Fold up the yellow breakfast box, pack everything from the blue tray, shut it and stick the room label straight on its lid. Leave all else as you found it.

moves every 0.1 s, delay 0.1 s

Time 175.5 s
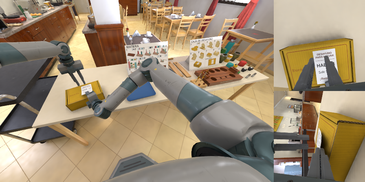C548 R411629364433525570512597478000e520571352 L399626382500600500588500547030e375536303 E485548

L507524502
R501499499500500500512 L503517500
L502510499
hold
L501504499
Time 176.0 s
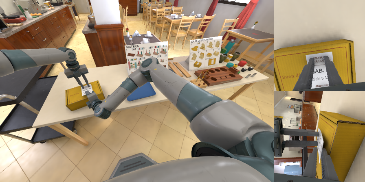C548 R411629364433525570512597478012e520571353 L401633383500600500588500547030e375540305 E485548

R501499500
hold
hold
R508497488498500499500 L501503499
R514496475496500498500
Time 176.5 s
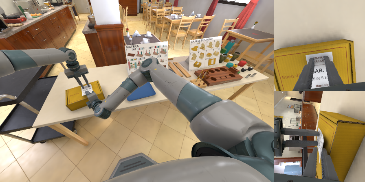C548 R411629364433525570513597477012e520571353 L401633383500600500588500547030e375540305 E485548

R520498463491500495500
R521504461487500493500
R516515471486500493500
R510525484489500495500
R502524499
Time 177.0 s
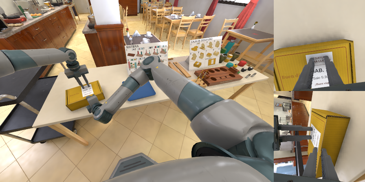C548 R417632352436540566519591464012e522569354 L401633383500600501588500547030e375540305 E485548

R497517507 L502503497e502501502
R496508509499500499500 L507503488e498496498
L513503477
L519504465
L522504458
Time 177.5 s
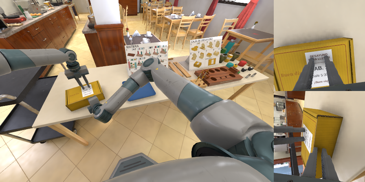C548 R416637354436542564521590462012e522571353 L403633378499600502588500547030e373537302 E485548

L524504455
L523503456
L518503467
Le497499497
L506502490
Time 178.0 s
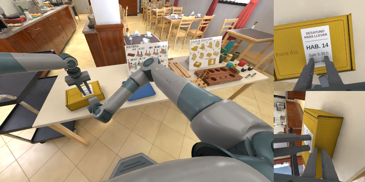C548 R416637354436542565521590462012e522571353 L410634365499600502588500547030e368534297 E485548

hold
hold
hold
R506484489497500499520 L502490498
R511467480494500497538 L500476498499500500506
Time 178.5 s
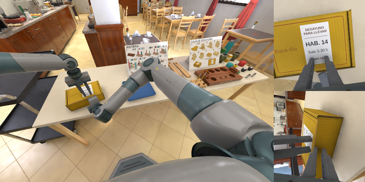C548 R417636354437543564521590461012e522571353 L411634364500600501588500547030e368534297 E485548

R512448477490500495500e503444507 L490459495
R511440480488500493500e502427505 L478447490500500500506e493486490
R507452487490500494500e501437502 L464445484e479476468
R503471492493500496500e501460500 L455450478500500499506e475479462
L447460474e472483457
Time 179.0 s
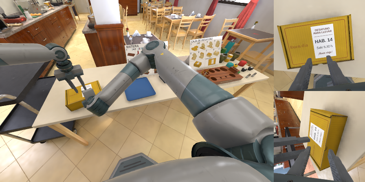C548 R420619347440555558527583450051e523549355 L402616360500600500588500547048e362525288 E485548

L444469470500500500506
L441476468
L440478467499500501506
L439480466e475502455
L442481468e479502458
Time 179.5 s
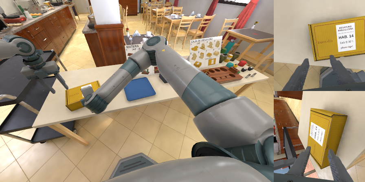C548 R420618347440556558527582449051e523548355 L379606348500600501589499546060e351524269 E485548

L458486475e485503469
Le493502485
hold
hold
R502499500
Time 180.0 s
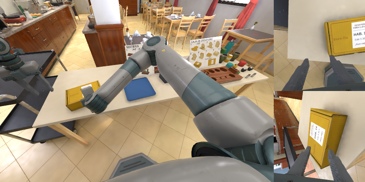C548 R420618347440556558527582449051e523548355 L368603342500600500589500546060e347524260 E485548

hold
L500499499
hold
R501499499
hold
hold
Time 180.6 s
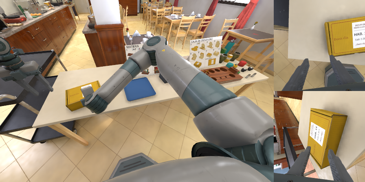C548 R420618347440556558527582449051e523548355 L368603342500600500589500547060e347524260 E485548

hold
hold
hold
R501499499
hold
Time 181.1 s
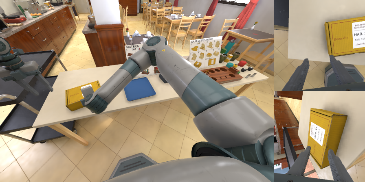C548 R420618347440556558527582449051e523548355 L368603342500600500588500547060e347524260 E485548

done
